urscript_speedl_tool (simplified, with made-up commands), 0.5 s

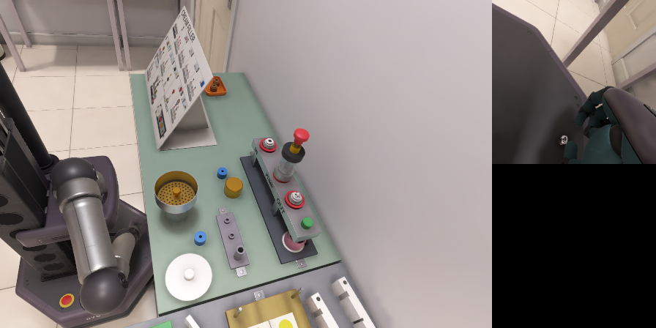R -255 1194 539, 0 100 0, 3 0 100, 12, tips 17 28 106, 17 66 108, 7 44 74, -10 40 66, -22 39 59. Base. Camera 1476, 15 75 64, 98 -19 0

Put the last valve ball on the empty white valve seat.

speedl(in_tool([-0.001, -0.003, 0.045, 0.00, 0.00, 0.00]), a=5)
rq_move(224)
set_thumb([0.000, 0.000, 0.000])
set_index([0.000, 0.000, 0.000])
set_middle([0.000, 0.000, 0.000])
set_ring([0.000, 0.000, 0.000])
set_little([0.000, 0.000, 0.000])
set_base([0.000, 0.000, 0.000])
